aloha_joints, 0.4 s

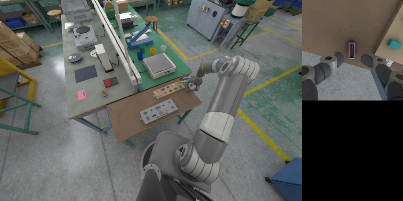R joints 8 58 13 78 -24 50 -71, 720 17 62, 3 6 -100, 43 90 7, 30, tips 0 -28 176, 30 122 159, 0 25 179, -30 124 157. Torso joints 832. Base. Head 20 60. Camera 3 180 884, 47 17 -87, 34 -94 0
[0.145, 1.018, 0.227, 1.363, -0.422, 0.875, -1.237, 0.20, 0.000, -0.028, 0.176, 0.030, 0.122, 0.159, 0.000, 0.025, 0.179, -0.030, 0.124, 0.157, 0.832, 0.000, 0.000, 0.000, 0.351, 1.048]

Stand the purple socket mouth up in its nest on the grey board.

[0.140, 1.085, 0.226, 1.332, -0.427, 0.836, -1.244, 0.08, 0.000, -0.018, 0.176, 0.030, 0.126, 0.156, 0.000, 0.015, 0.179, -0.030, 0.124, 0.157, 0.832, 0.000, 0.000, 0.000, 0.350, 1.048]
